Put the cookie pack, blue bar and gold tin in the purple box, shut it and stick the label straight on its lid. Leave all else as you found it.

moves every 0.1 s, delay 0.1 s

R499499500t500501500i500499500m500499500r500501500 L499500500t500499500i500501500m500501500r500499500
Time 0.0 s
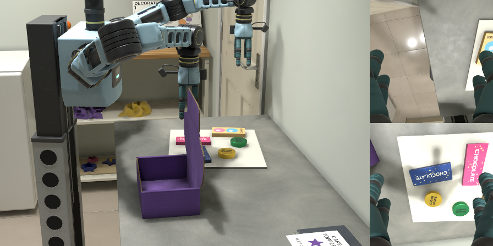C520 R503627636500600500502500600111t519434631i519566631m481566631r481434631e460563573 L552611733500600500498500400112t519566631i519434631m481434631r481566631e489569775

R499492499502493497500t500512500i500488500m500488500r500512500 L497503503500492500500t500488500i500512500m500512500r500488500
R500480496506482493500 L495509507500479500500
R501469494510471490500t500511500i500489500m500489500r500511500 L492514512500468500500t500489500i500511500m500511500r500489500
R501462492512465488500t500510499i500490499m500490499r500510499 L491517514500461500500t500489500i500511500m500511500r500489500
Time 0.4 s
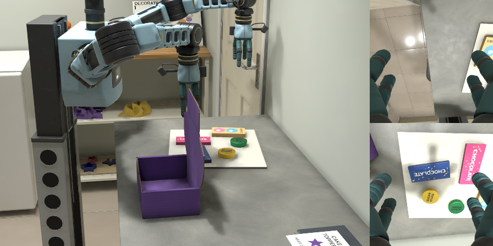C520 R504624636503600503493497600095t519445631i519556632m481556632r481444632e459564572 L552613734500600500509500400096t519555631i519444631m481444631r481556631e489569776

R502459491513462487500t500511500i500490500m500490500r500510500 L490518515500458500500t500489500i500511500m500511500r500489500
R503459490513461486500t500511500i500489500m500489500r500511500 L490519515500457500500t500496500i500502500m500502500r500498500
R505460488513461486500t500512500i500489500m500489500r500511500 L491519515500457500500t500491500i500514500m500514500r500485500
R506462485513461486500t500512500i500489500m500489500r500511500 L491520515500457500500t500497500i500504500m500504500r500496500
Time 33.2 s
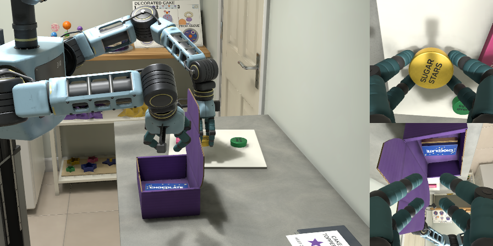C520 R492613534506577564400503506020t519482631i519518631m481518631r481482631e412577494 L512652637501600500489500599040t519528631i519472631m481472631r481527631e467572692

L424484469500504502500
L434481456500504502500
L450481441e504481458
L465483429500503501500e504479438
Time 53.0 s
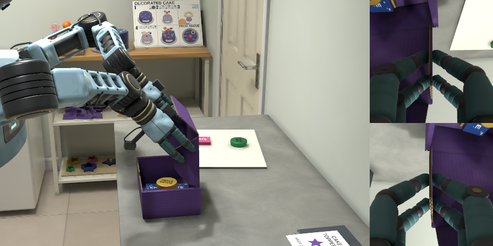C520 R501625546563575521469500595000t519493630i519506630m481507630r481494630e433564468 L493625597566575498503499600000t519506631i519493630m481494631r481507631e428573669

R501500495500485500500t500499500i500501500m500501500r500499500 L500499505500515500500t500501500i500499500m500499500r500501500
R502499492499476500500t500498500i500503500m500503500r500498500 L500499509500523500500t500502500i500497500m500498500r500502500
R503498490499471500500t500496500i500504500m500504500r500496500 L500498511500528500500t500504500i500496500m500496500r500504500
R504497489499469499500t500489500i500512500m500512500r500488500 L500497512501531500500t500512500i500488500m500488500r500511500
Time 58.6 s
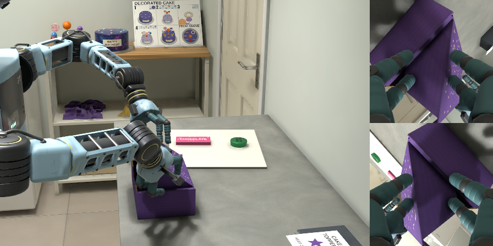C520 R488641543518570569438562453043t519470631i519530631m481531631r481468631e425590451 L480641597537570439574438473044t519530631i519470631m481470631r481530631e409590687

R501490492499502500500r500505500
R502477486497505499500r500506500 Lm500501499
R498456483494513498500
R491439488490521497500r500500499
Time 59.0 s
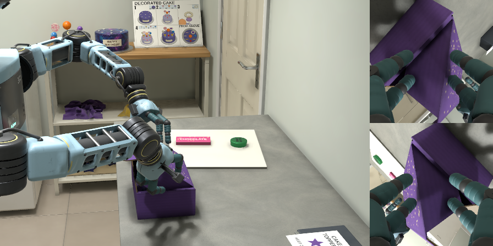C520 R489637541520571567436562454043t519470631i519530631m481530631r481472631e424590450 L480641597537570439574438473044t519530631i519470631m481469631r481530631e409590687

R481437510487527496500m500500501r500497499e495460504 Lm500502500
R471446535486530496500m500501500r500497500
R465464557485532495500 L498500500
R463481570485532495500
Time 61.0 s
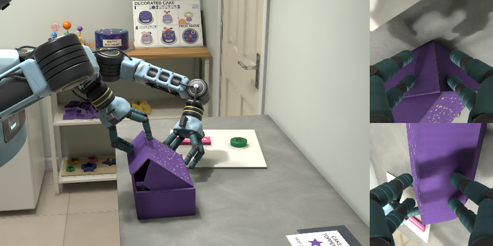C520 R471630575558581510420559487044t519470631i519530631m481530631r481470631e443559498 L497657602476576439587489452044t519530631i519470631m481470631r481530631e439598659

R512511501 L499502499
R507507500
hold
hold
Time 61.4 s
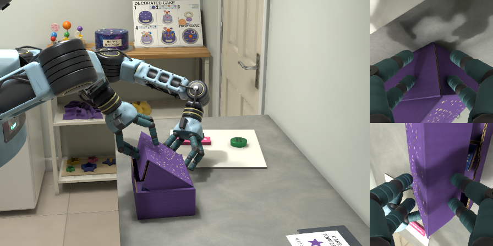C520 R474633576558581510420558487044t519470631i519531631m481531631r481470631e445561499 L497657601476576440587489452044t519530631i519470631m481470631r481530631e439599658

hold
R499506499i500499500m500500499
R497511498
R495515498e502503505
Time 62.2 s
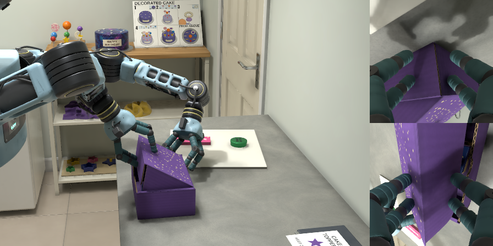C520 R473639575557582510419558486045t519469631i519531631m481531631r481469631e445563500 L497657601476576440587489452044t519530631i519470631m481470631r481530631e439599659

R500510499498500513500i500498500r500502500
R499508499498500516500t500505500i500492499m500493499r500507499
R499507499497500518500t500506499i500489498m500490498r500509498
R498506499497500519500r500508499
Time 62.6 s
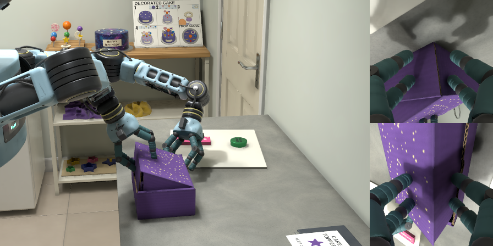C520 R472642575546589508413547485044t519470631i519531631m481531631r481470631e447565500 L497657601476576440587489452044t519530631i519470631m481470631r481530631e439599659

R498505499498500519500i500492498m500492499
R497505499498500518500
R496506499498500516500t500502500i500496500m500496500r500504500
R492507498498500513500t500501500i500498500m500498500r500502500
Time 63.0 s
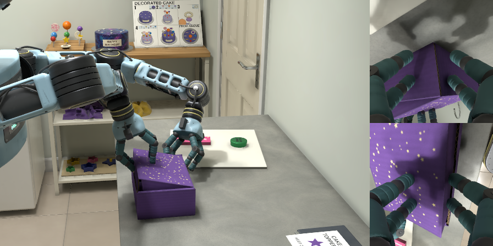C520 R472644575528596505406529484039t519472630i519527630m481527631r481472630e448569499 L497658601476576440587489452044t519530631i519470631m481470631r481530631e439599659

R489510498t500500501i500499500m500500499r500501500
R488512498t500502500i500499500m500499500r500503500
R490514498t500500501i500501500m500501500r500501500
R493511498t500501500i500502500
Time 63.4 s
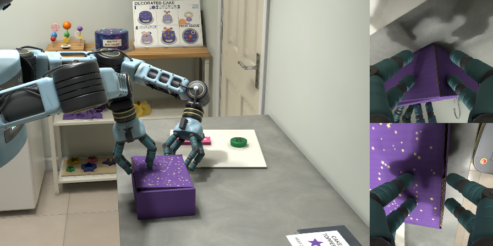C520 R469647575520598503403520484038t519471631i519526631m481526630r481472631e449571500 L497658602476576440587489452044t519530631i519470631m481470631r481530631e439599659

R496508498500500501500m500502500
Rt500501499
hold
Rt500501500i500501500r500500501
hold
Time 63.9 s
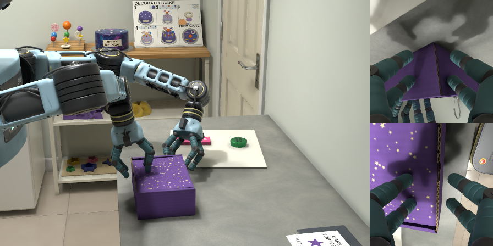C520 R468649575520598503403520484041t519470631i519528631m481528630r481471631e449572500 L497657602476576440587489452044t519530631i519470631m481470631r481530631e439599659

R499499499 L500498500
R499489498 L503490506
R500477495t500504499i500497500m500497500r500504499 L507481512501499500500t500494500i500506500m500506500
R510472483501500496500t500508498i500489498m500490498r500511497 L505471519507493499500t500488500i500512500m500512500
R521474468502500491500t500513497i500481496m500482496r500519495e489486468 L500465523515486499500t500488500i500512500
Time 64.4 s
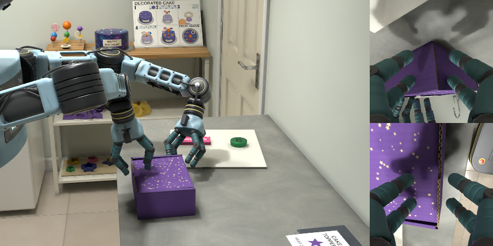C520 R468645574519598503403520484038t519472631i519527631m481527630r481473631e449572499 L499654604476576440587490452039t519527631i519472631m481472631r481530631e439598659

R534480454502500487500t500504501i500496501m500497501r500504501e485488456 L494460524523479499500t500488500i500512500m500512500
R542485444502500485500t500501502i500499502m500499502r500501502 L489457520527474499500t500494500i500508500m500509500r500499500e482453521
R547489440502500483500t500501502i500502503m500502503r500498503 L487456505530472499500t500496498i500506498m500506498r500490498
R549490438502500482500t500503499i500496499m500496499r500504499 L486457488531471499500t500495500i500504500m500504500r500495500
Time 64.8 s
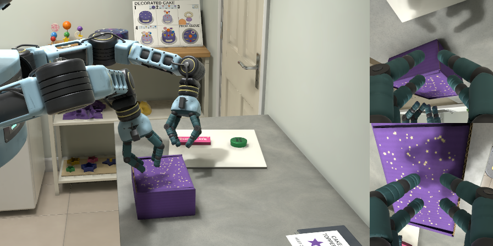C520 R479639561532595506407532484023t519479631i519519631m481519630r481481631e445568487 L498643611489589455596498471014t519515631i519485631m481485631r481530631e435588666

R549492437503500482500t500509497i500485495m500486495r500515495 L487461471531471499500i500504500m500504500r500488500
R550493437503500482500t500503500i500495499m500496499r500505499 L488467462531471499500r500489501
R550495437503500482500t500505499i500492498m500492498r500508498 L490474462527474499500r500488500
R550497437502500482500t500497502i500508503m500507503r500492503e476517461 L492481469522479499500t500497499i500504499m500503499r500497499
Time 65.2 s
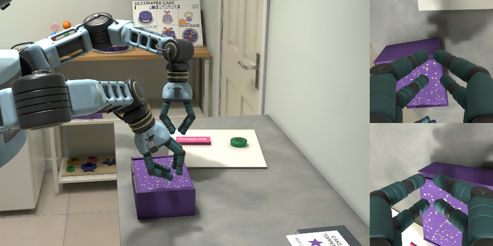C520 R495636542549587509414549486008t519485630i519510629m481511628r481490629e438570471 L494632604498599485600502501005t519510631i519489631m481489631r481518631e434572661

R550500437502500482500t500497501e477518466 L494488480514487499500t500492496i500512495m500512495r500491495
R550502438502500481500e478519470 Lt500501500i500499500m500500501r500496500
R550504438502500481500e481521475 L498497497i500497501
R550507438502500481500i500502500e484522479
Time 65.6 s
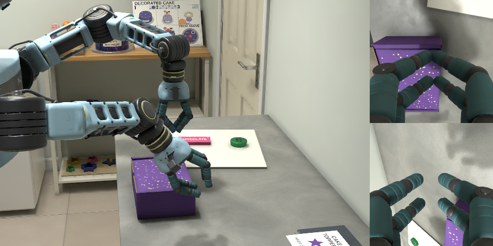C520 R512636523564576512425565487018t519483631i519517631m481517631r481483631e431575459 L493628598500600500599500516000t519508630i519493630m481494629r481511629e437565651

R550510438502500482500e488522484 Lr500500501
R550511438502500481500e491522488 Lm500498500
R550512438503500481500e498523494
R549513438502500481500
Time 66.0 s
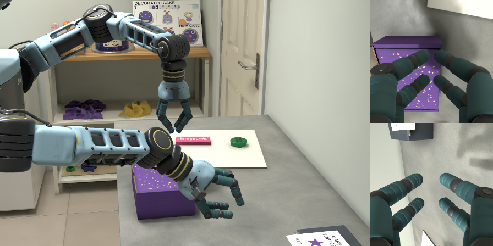C520 R528639504577562514439578489019t519482631i519518631m481518631r481482631e426582454 L493628598500600501599500516005t519511631i519490631m481490631r481511631e437565650

R549513438503500482500
R547513441502500483500e509537505 Le501501499
R534510457502500487500
R519507474
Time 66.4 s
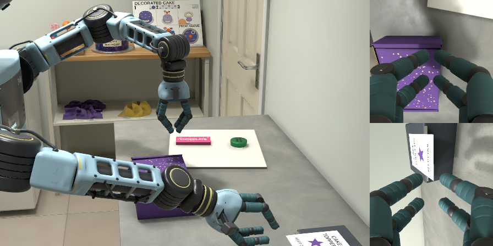C520 R544642486587547517454588492019t519482631i519518631m481518631r481482631e427589453 L493628598500600500599500516005t519511631i519490631m481489631r481511631e437565650

hold
R501500497
hold
hold
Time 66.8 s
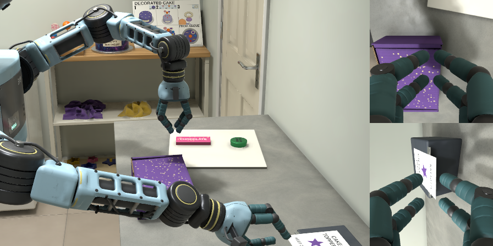C520 R547644482589542517458591493019t519482631i519518631m481518631r481482631e428595454 L493628598500600500599500516005t519511631i519490631m481489631r481511631e437565650

hold
hold
R499498502
R499498503 L498500502
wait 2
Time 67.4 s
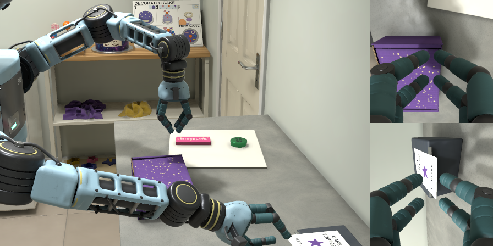C520 R548644482589542517458591493019t519482631i519518631m481518631r481482631e428595454 L493628598500600500599500516005t519511631i519490631m481489631r481511631e437565650

hold
hold
R503507502
R508515503
R514518504 L499499501
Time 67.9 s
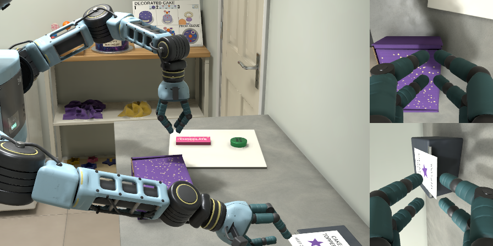C520 R548644482589542517458591493019t519482631i519518631m481518631r481482631e428595454 L493628598500600501599500516005t519511631i519490631m481489631r481511631e437565650

R519515504t500504500i500495500m500495500r500506500
R522510505
R522505505t500504500i500495500m500495500
R517500505t500504500i500495500m500495500r500506500
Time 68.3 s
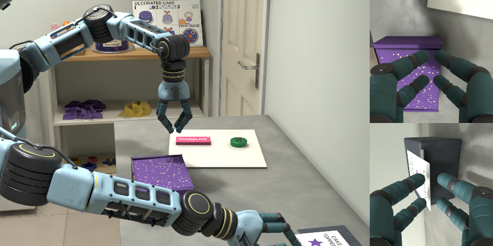C520 R554650483589542517458591493012t519485631i519514631m481514631r481486631e434598459 L493628598500600501599500516005t519511631i519490631m481489631r481511631e437565650

Rt500504500i500495500m500495500r500506500
Rt500504500i500495500m500495500
Rt500505500i500495500m500495500r500506500
Rt500504500i500495500m500495500r500501500
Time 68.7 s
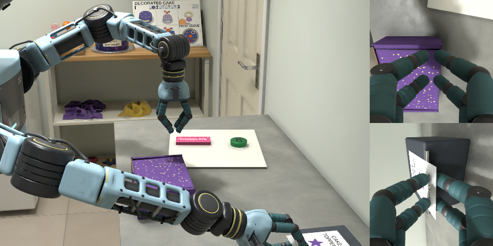C520 R558649484589542517458591493003t519490631i519509631m481509631r481492631e438598464 L493628598500600500599500516005t519511631i519490631m481489631r481511631e437565650

Rt500505500i500495500m500495500r500500499
Rt500502499i500496498m500495498r500506497
Rt500506496i500489494m500489494r500515493
R499495501t500511494i500483490m500483490r500521489
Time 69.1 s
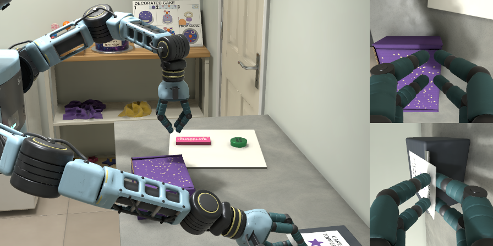C520 R558649484589542517458591493000t519492631i519507631m481507632r481492631e438598464 L493628598500600500599500516005t519511631i519490631m481489631r481511631e437565650

R499485501t500512494i500482490m500482490r500521489
R498474501t500511495i500483491
R498463501
R495457502r500519490
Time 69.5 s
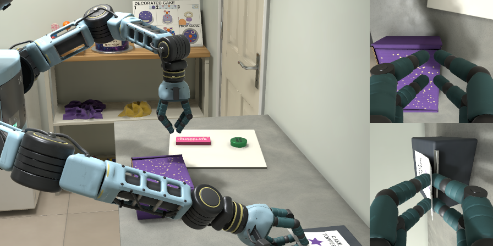C520 R559645484589542517458591493000t519494630i519505630m481505630r481494631e438595464 L493628598500600501599500516005t519511631i519490631m481489631r481511631e437565650

R493453503
R485461513
R473472528
R460484543e478505476
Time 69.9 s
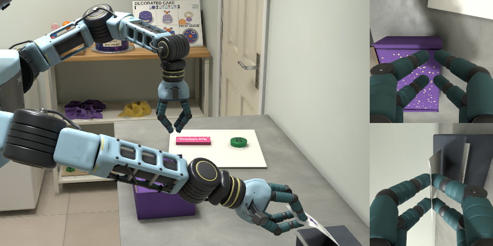C520 R556632486589542516458591493000t519494630i519505630m481506630r481494631e436584463 L493628598500600500599500516005t519511631i519490631m481489631r481511631e437565650

R451489553e478510477
R446491559
R444494562
R443496563500500499500
